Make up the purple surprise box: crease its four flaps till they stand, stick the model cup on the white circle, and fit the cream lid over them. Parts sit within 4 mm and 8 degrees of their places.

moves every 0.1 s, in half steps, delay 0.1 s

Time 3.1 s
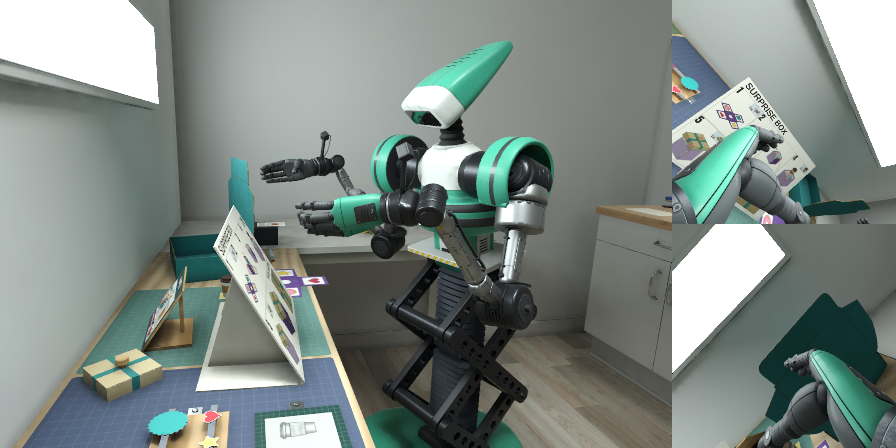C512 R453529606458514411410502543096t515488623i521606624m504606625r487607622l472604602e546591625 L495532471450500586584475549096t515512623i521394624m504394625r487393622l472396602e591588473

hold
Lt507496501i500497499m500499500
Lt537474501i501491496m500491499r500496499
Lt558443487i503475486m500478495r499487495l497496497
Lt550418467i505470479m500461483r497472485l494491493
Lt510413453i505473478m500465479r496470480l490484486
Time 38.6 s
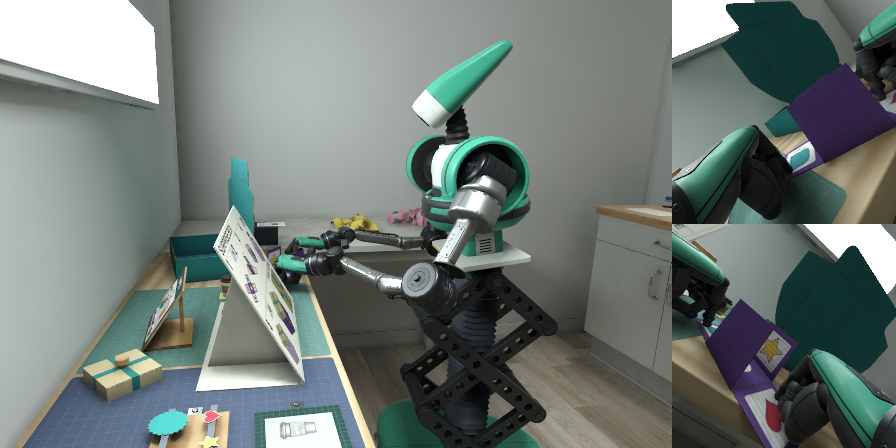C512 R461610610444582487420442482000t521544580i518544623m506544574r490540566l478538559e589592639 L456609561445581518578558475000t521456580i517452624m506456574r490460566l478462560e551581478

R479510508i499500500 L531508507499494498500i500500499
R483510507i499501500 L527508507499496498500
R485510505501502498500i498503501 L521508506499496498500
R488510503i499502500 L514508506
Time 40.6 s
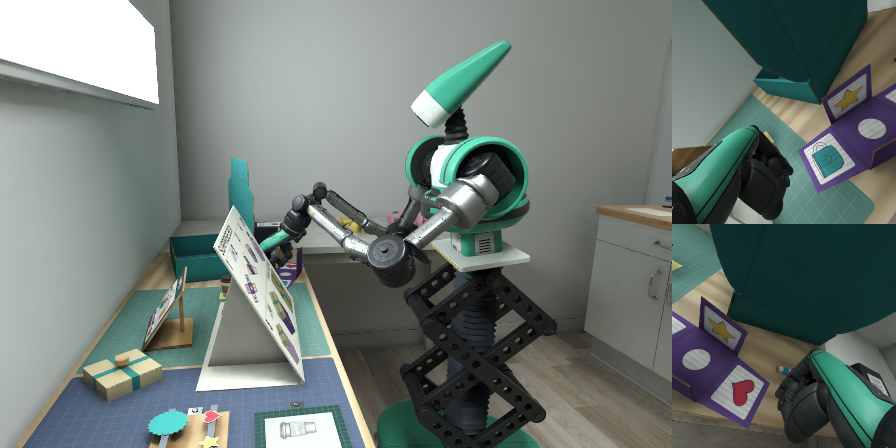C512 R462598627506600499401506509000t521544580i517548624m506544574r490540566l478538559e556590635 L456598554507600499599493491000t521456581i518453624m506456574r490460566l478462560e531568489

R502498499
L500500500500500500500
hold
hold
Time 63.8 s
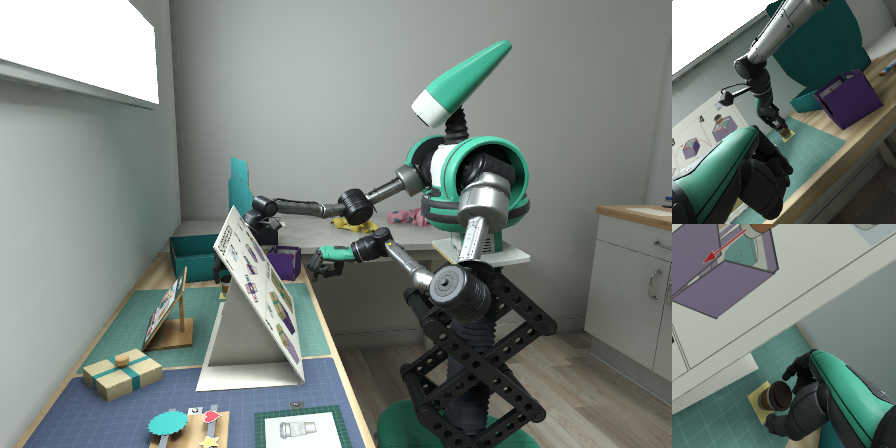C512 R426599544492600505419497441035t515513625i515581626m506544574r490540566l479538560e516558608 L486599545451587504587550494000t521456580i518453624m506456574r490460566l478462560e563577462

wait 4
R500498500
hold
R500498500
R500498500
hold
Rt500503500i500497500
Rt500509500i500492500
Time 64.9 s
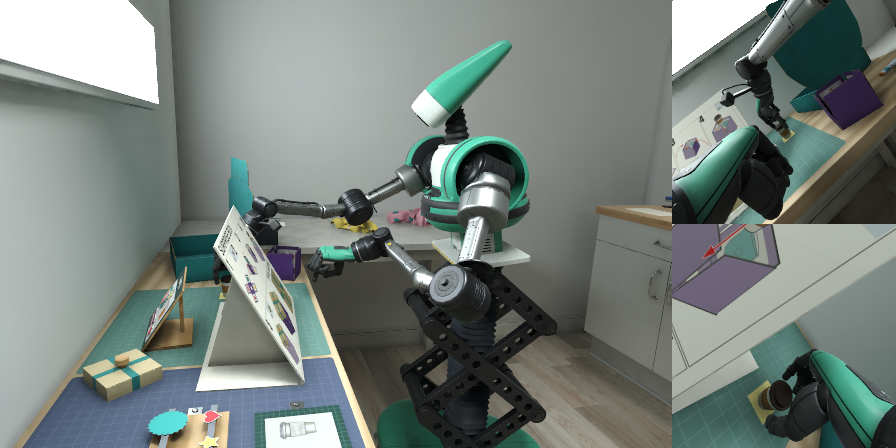C512 R426600545492600505419497441036t515512625i515582626m506544574r490540566l478539560e516558608 L486599545451587504587550493000t521456580i518453624m506456574r490460566l478462560e563577462

R500498500t500512500i500488500
Rt500507500i500496500
Rt500503499i501494499m500500499r500500499
Rt501511498i502487497m500500497r500500497l501500498
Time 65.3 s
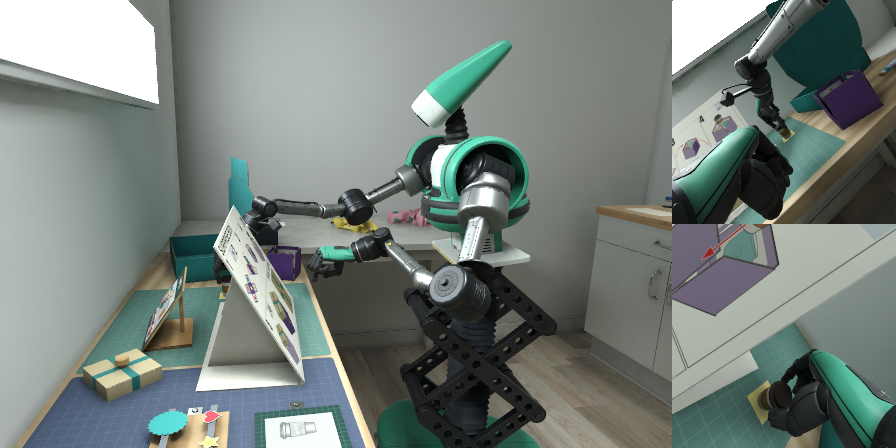C512 R426600544492600505419496441024t515520625i515574626m506544574r490540566l478539560e516558608 L486599545451587504587550493000t521456580i518453624m506456574r490460566l478462560e563577462

Rt501519495i502479494
Rt502520495i502481495m500500497r500500497l501500497
Rt502522495i502479495m500500497r500500497
Rm500500497l500500498
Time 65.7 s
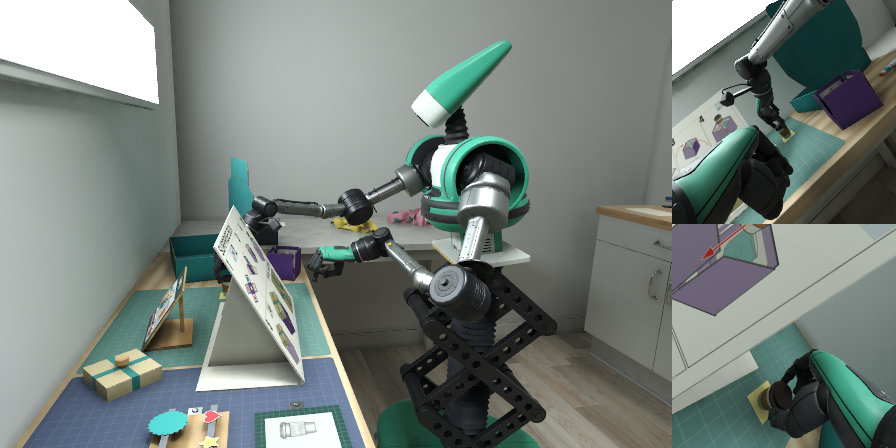C512 R426600545492600505419497441023t515520624i515572625m506544572r490540564l479539558e516558608 L486599545451587504587550493000t521456580i518453624m506456574r490460566l478462560e563577462

Rm500500497r500500497l500500498
Rm500500497l500500498
R500496500m500500497r500500497l500501498
R500482500
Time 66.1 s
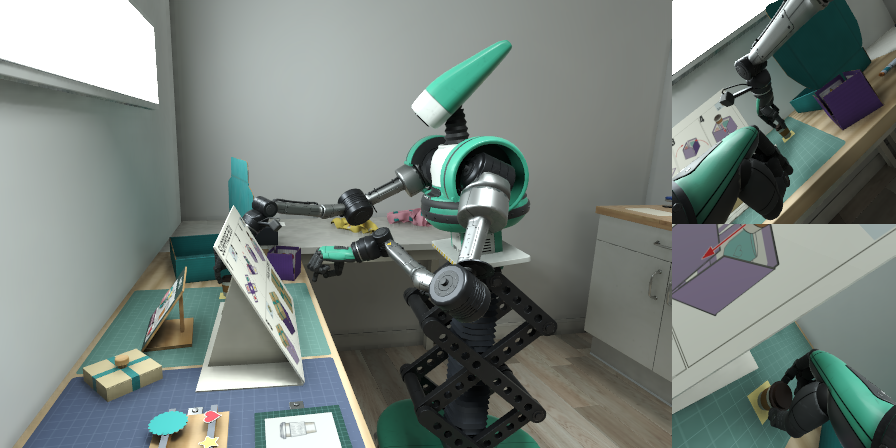C512 R426600545492600505419497441023t516521624i515572625m506544567r491540560l479540554e516558608 L486599545451587504587550493000t521456580i518453624m506456574r490460566l478462560e563577462

R500466500m500500497r499501498l500501498
R505448503
R512438507
R532434518m500501499r500501499l500501499
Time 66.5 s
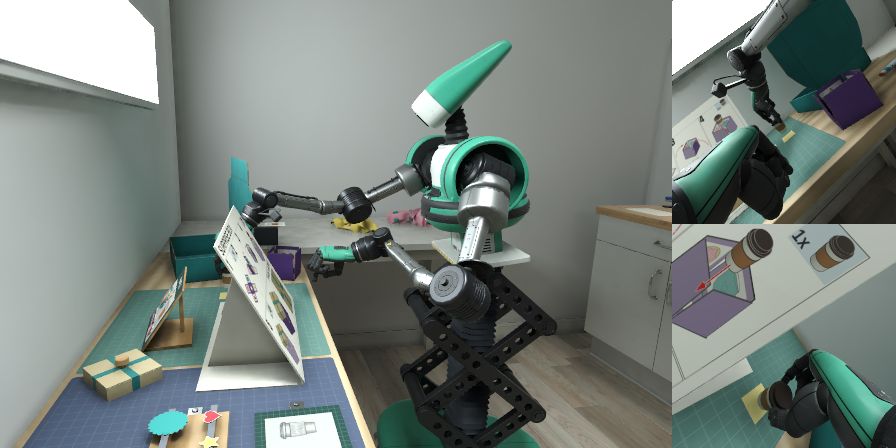C512 R426592545492600505419496441023t516521624i515572625m506544564r490541558l478541552e515557609 L486599545451587504587550494000t521456580i518453624m506456574r490460566l478462560e563577462

R554438528
R573448537
R581454543r500501499l500500499
R584462550e520522567
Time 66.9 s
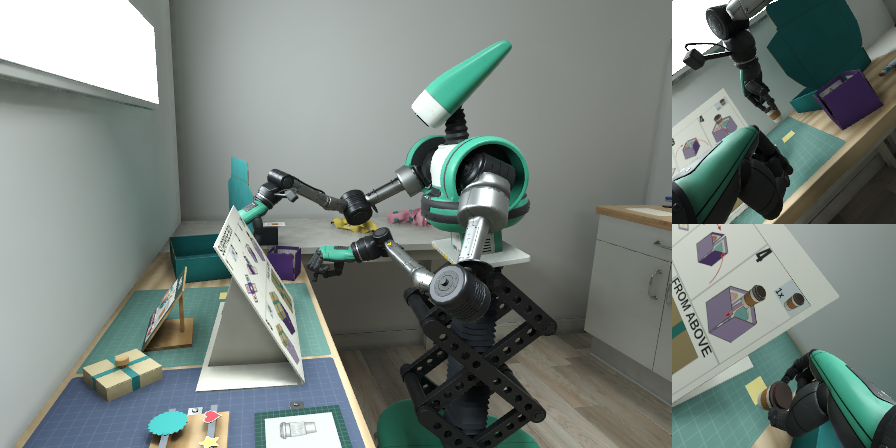C512 R438579551491600504419496441023t516521624i515572625m506545563r490541557l478542552e516560618 L486599545451587504587550493000t521456580i518453624m506456574r490460566l478462560e563577462

R579466556501502498500
R568478569
R557488581
R545496589
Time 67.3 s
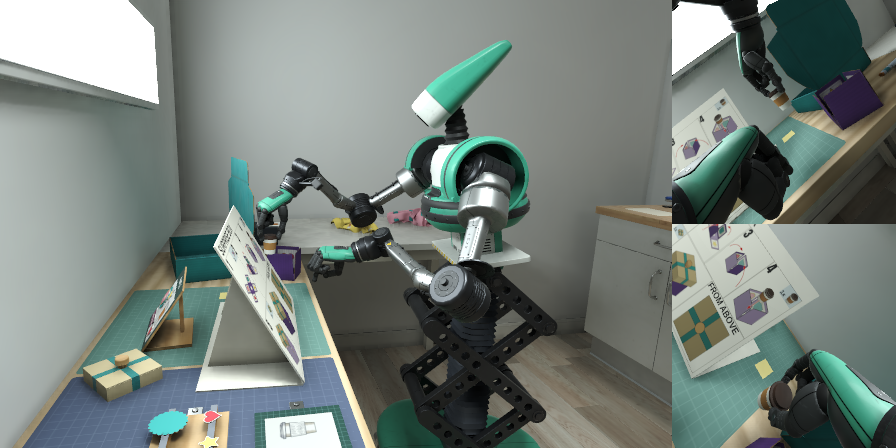C512 R454573564491599505419495442023t516521624i515572625m506545563r490542556l478542551e522565633 L486599545451587504587550493000t521456580i518453624m506456574r490460566l478462560e563577462

R534500588501502498500
R518506582
R505510574
R496510564499500498500
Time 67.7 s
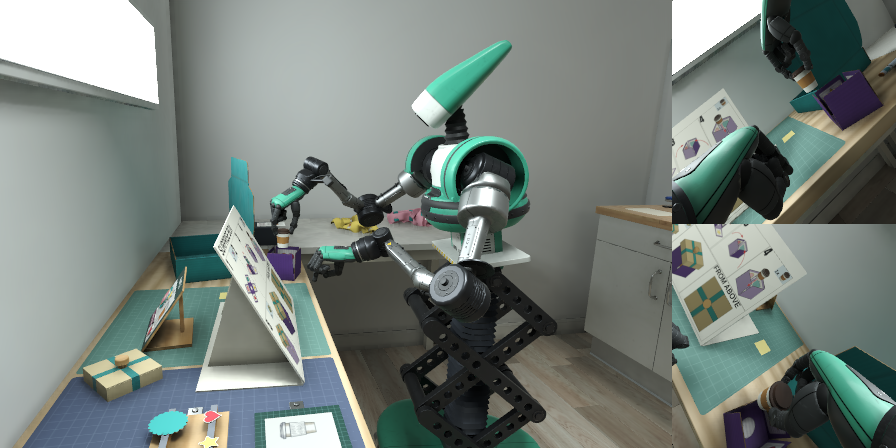C512 R460573579491599505418496442023t516521624i515572625m506545563r490542556l478542551e530567647 L486599545451587504587550493000t521456580i518453624m506456574r490460566l478462560e563577462

R493510552
R496506530
R499502511
hold
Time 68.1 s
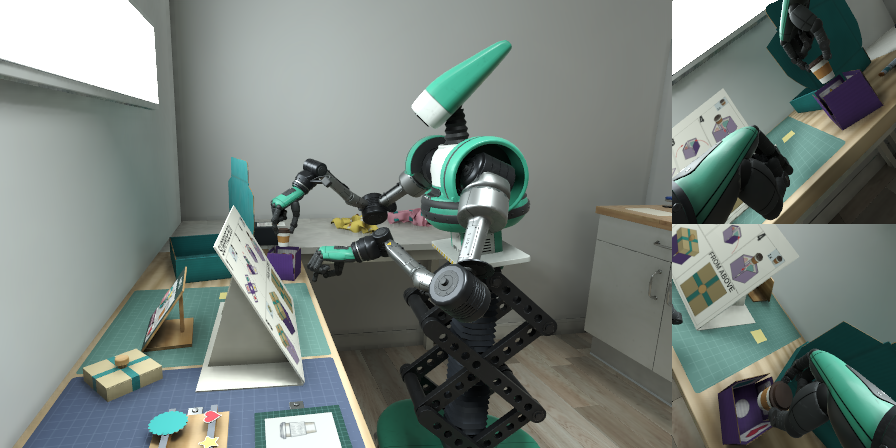C512 R459575590492600505418496442023t516521624i515572625m506545563r490542556l478542551e535567654 L486599545451587504587550493000t521456580i518453624m506456574r490460566l478462560e563577462

hold
hold
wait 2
R500520500500502500500
R498540501
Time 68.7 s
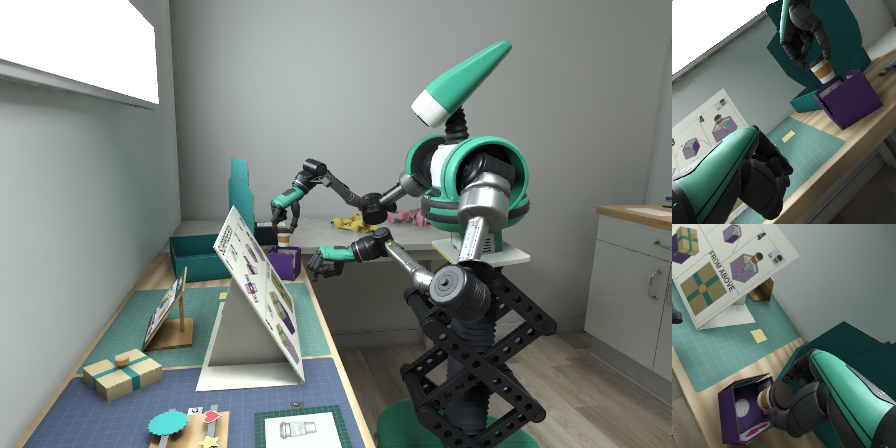C512 R459575590492600505418496443023t516521624i515572625m506545563r490542556l478542551e535567654 L486599545451587504587550493000t521456580i518453624m506456574r490460566l478462560e563577462

R498560501500502500500
R498568501500502500500
R500568500
R500562500
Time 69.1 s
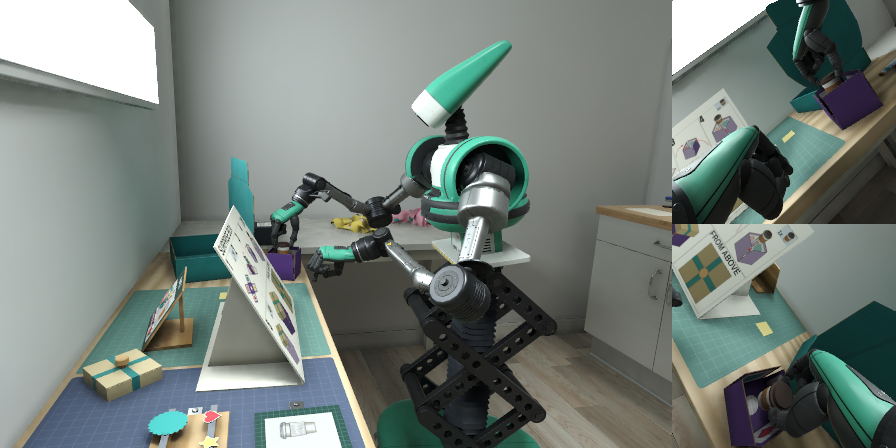C512 R458586590493600505417497444023t516521624i515572625m506545563r490542556l478542551e539571655 L486599545451587504587550493000t521456580i518453624m506456574r490460566l478462560e563577462

R500552500t501522494r500501500
R500544500
R500530500
R499518498
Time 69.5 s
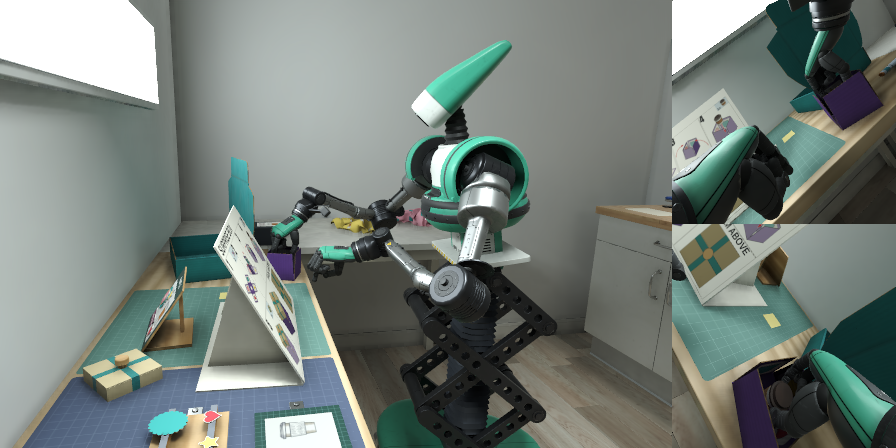C512 R458599590493600505417497444023t515521624i515573625m506545563r490543556l478542551e543574655 L486599545451587504587550493000t521456580i518453624m506456574r490460566l478462560e563577462

R499512498
R500514500
Rt501520495i503480494
hold
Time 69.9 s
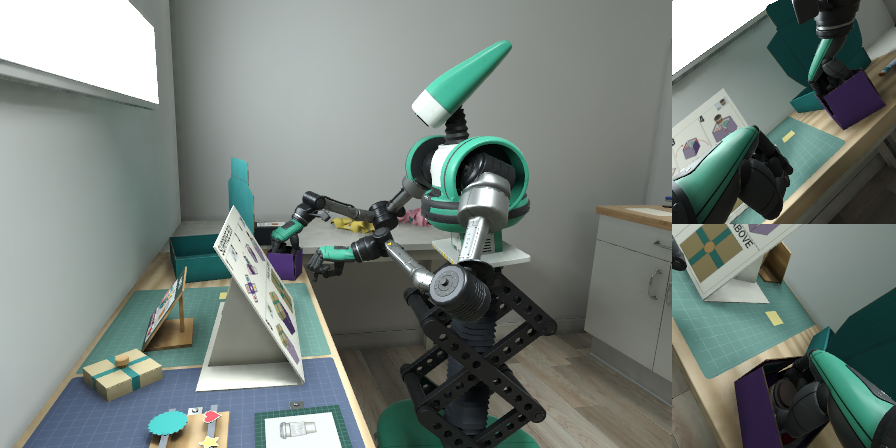C512 R458602590492600505417497444019t515523624i515570625m506545563r490543556l478542551e544574654 L486599545451587504587550493000t521456580i518453624m506456574r490460566l478462560e563577462

hold
R500502500
R500504500
hold
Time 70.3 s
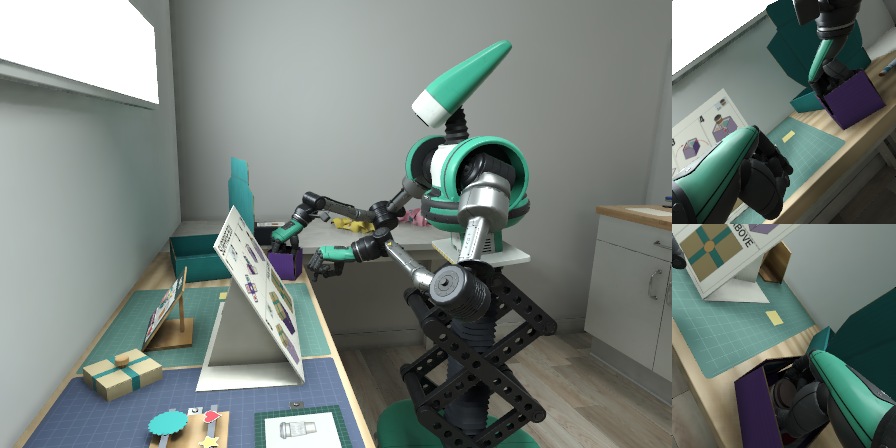C512 R458602590492600505417496444019t515523624i516570625m506545563r490543556l478542551e544575654 L486599545450587504587550493000t521456580i518453624m506456574r490460566l478462560e563577462

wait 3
R502502499
Rt503520495
hold
hold
R500506500
R500508500
hold
hold
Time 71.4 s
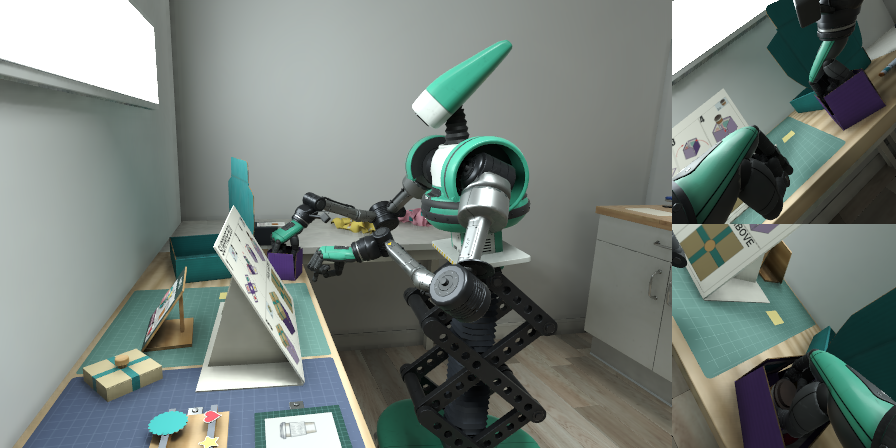C512 R458602590492600505417496444019t515523624i516570625m506545563r490543556l478542551e544575654 L486599545450587504587550493000t521456581i518453624m506456574r490460566l478462560e563577462

R500502500
R500496500
R500490500
R500484500t504521495
hold
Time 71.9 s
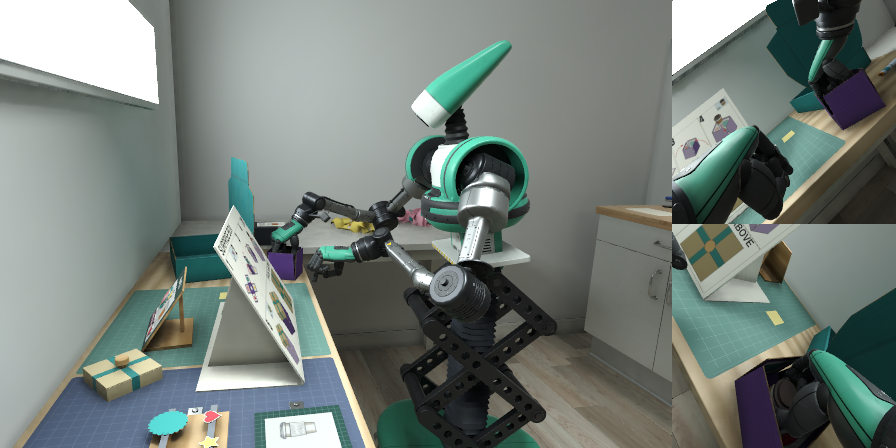C512 R458602590492600505417497444019t515523624i516570625m506545563r490543556l478542551e544575654 L486599545451587504587550493000t521456580i518453624m506456574r490460566l478462560e563577462

R502494499
hold
hold
hold
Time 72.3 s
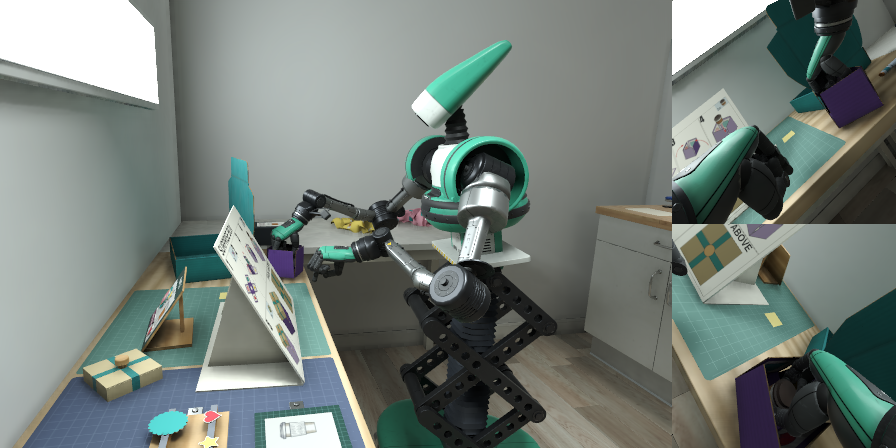C512 R458600590492600505417496444019t517523624i516570625m506545563r490543556l478542551e544574654 L486599545450587504587550493000t521456580i518453624m506456574r490460566l478462560e563577462

R496500501 L487486514504518505500
R492502500 L475474528505538509500
R489502497 L468468534507546510500
R491504497 L468468534507548510500e474456470
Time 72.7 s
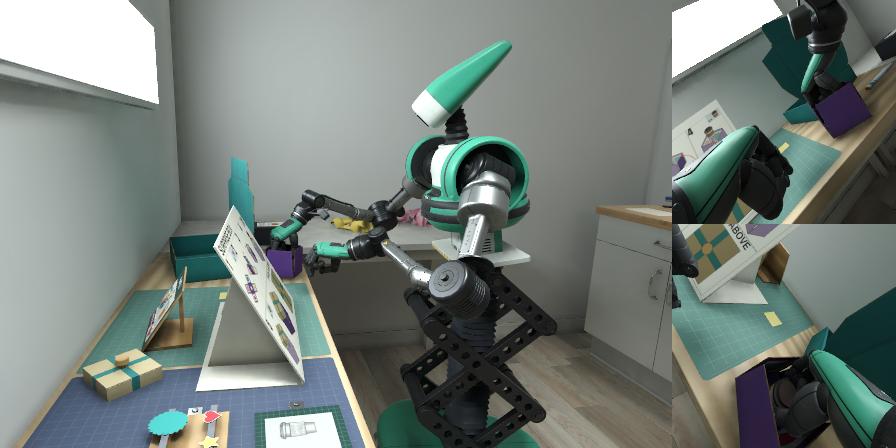C512 R457600590492600505417497444019t517523624i516570625m506545563r490543556l478542551e543574654 L483596549449585514582553480000t521456580i518453624m506456574r490460566l478462560e562575460

R495504497 L467468537507548510500e470456476
R499506498 L465468537507548510500e466458483
R500506500 L463470538507548510500e460460491
R500506500 L459474539507548510500e449458498
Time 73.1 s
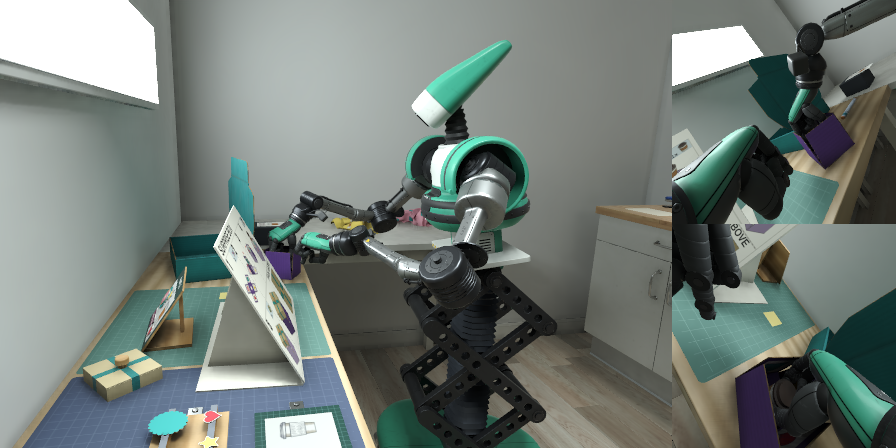C512 R456602590492600505417496444019t517523624i516570625m506545563r490543556l478542551e543574653 L475589558451580535568560458000t521456580i518453624m506456574r490460566l478462560e555566455

Rt501521494 L454480543507546510500e438452510
L451484546509546510500
L452488543507542508500
L455492538506536507500
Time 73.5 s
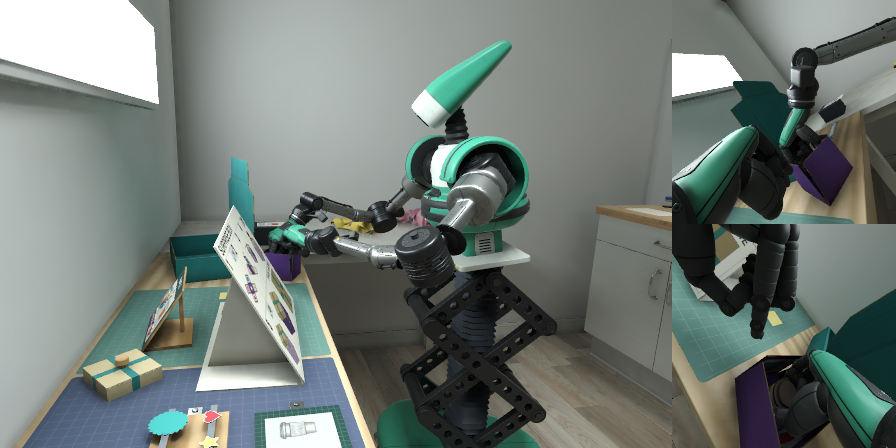C512 R456602590492600505417496444019t517523624i516570625m506545563r490543556l478542551e543574653 L466585568460574554547567443000t521456580i518453624m506456574r490460566l478462560e543557457

L461492530504530507500
L469494524504524505500
L483496513501514504500
hold
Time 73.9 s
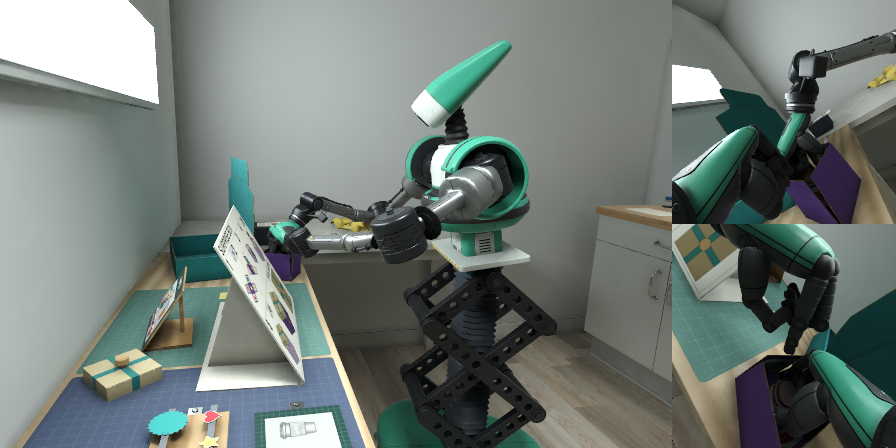C512 R456602590492600505417496444019t517523624i516570625m506545563r490543556l478542551e543575653 L459584574468570564531571437000t521456580i518453624m506456574r490460566l478462560e531548465

L500498500
L500498500
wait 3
Rt501528491i503473491 L499508498
Rt501529490i503471490 L499514498
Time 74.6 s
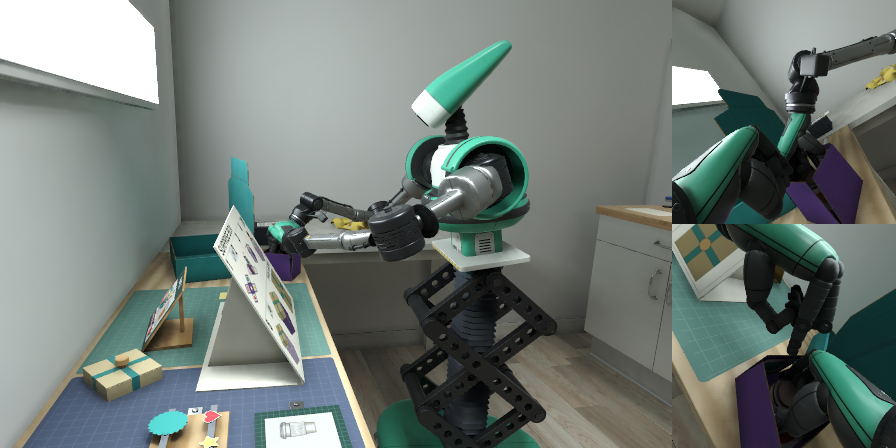C512 R456602590492600505417496444019t517523624i516570625m506545563r490543556l478542551e543575653 L459584574469570564531571437000t521456580i518453624m506456574r490460566l478462560e530547466

Rt502530490i504471490 L499514498
L500510500
L500508500
hold
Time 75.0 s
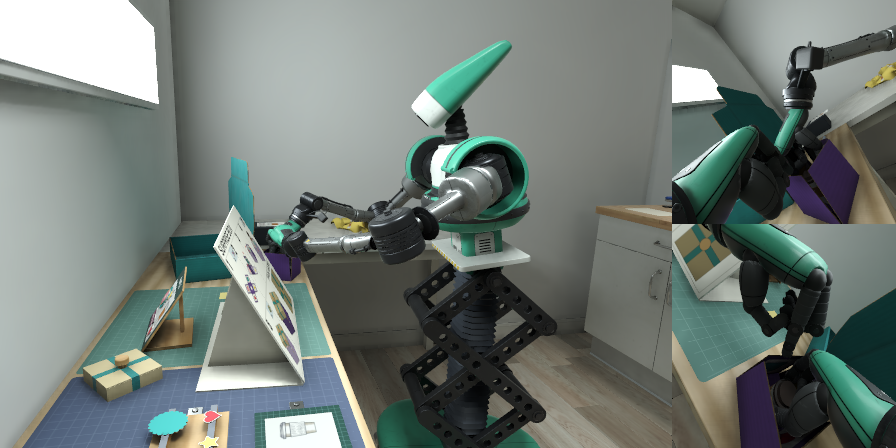C512 R456602590492600505417497444019t516524624i514570625m506545563r490543556l478542551e543575653 L458586574469570564531571437000t521456580i518453624m506456574r490460566l478462560e530549466

R500498500 L500502500
R500496500
R500494500
R500494500
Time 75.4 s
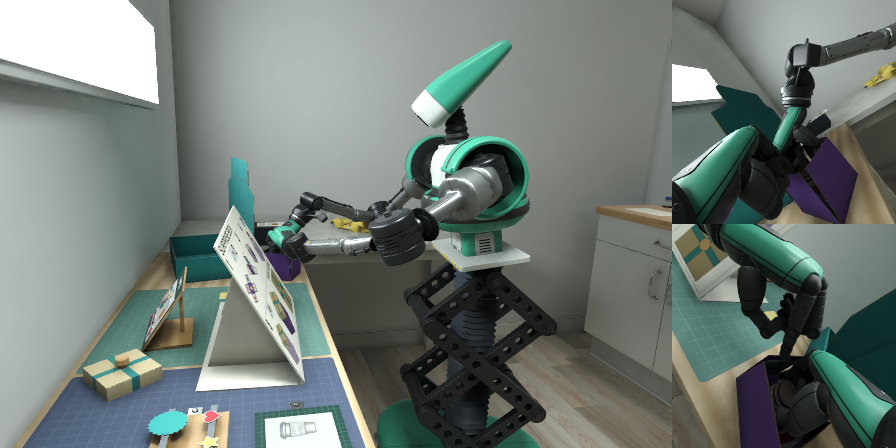C512 R456602590492600505417497444019t516524624i514570625m506545563r490543556l478542551e543574653 L458587574469570564531571437000t521456580i518453624m506456574r490460566l478462560e531549466

R500494500
R502494499
hold
hold
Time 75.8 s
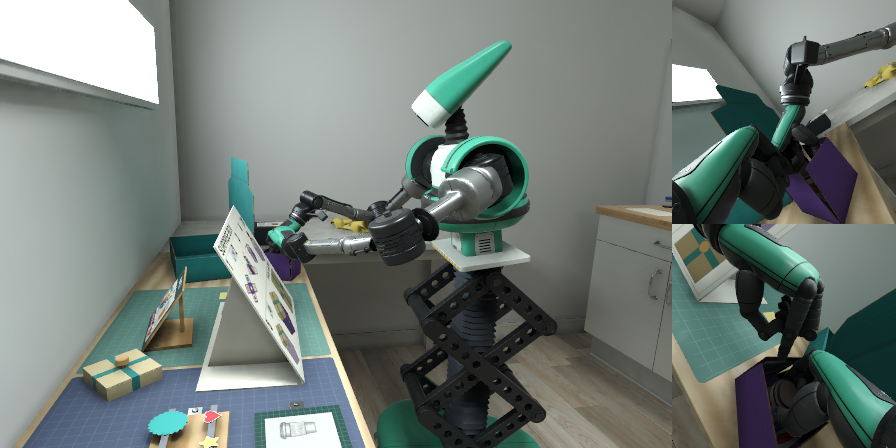C512 R456601590492600505417496444019t516524624i514570625m506545563r490543556l478542551e542574653 L458587574468570564531571437000t521456580i518453624m506456574r490460566l478462560e531549466

hold
Rt501529490
hold
hold
R502500501501500498500
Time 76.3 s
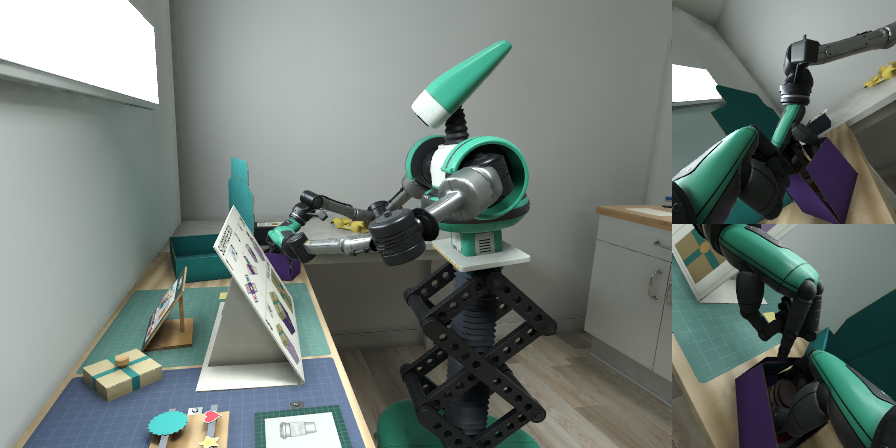C512 R456601590492600505417496444019t515524624i514570625m506545563r490543556l478542551e542574653 L458587574468570564531571437000t521456580i518453624m506456574r490460566l478462560e531549466

R504500501503500495500 L502500499
R506498500502500493500
R508498500502500493500
L500500500
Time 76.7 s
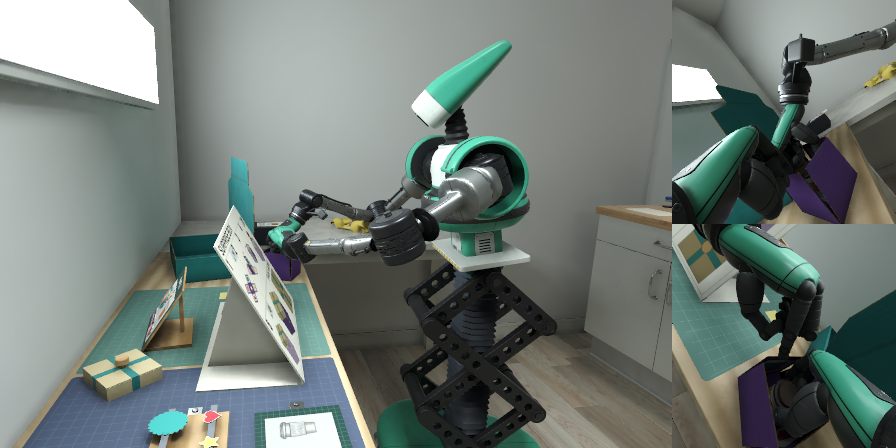C512 R457601590496600506417500444019t515524624i514570625m506545563r490543556l478542551e542574653 L459587574468570564531571437000t521456581i518452625m506456574r490460566l478462560e531549466

Li499500500
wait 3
R500504500
R502506499
R502508499
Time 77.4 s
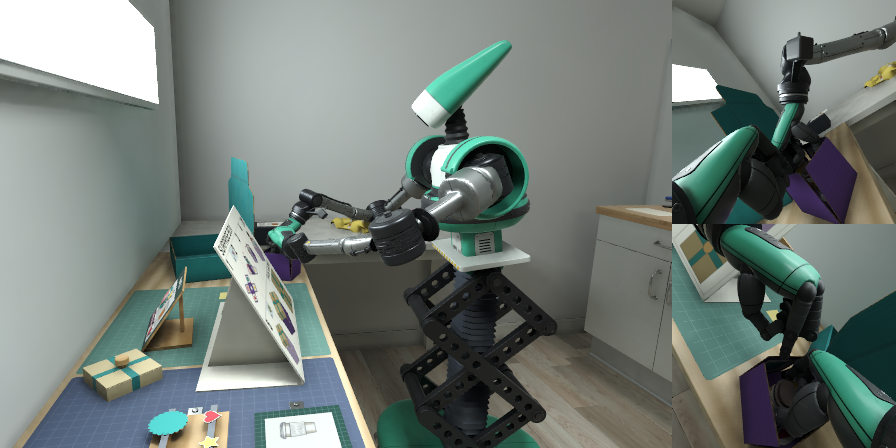C512 R458601590497600507417501444019t515524624i514570625m506545563r490543556l478542551e541574653 L458587574468570564531571437000t521456581i517452625m506456574r490460566l478462560e531549466

R500506500
R501506502
hold
hold
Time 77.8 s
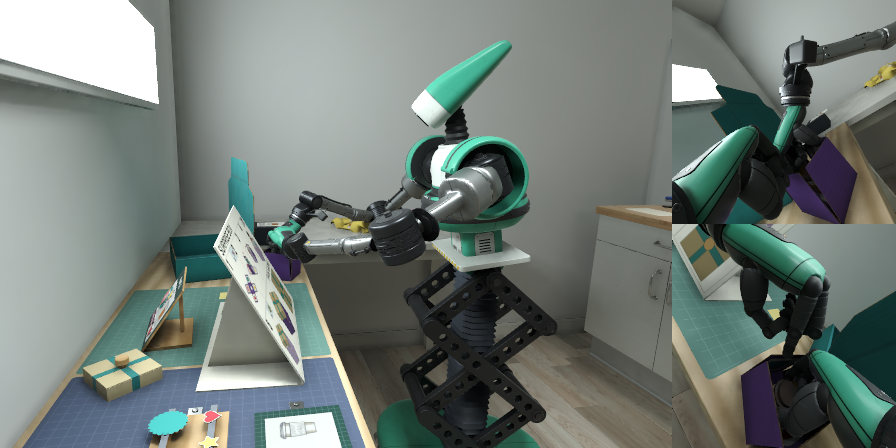C512 R458602590497600507417501444019t515524624i514570625m506545563r490543556l478542551e542574653 L458587574468570564531571437000t521456581i517452625m506456574r490460566l478462560e531549466

R500504500
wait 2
L499486496
L502472491499500498500
R500500500 L517468478497494497500
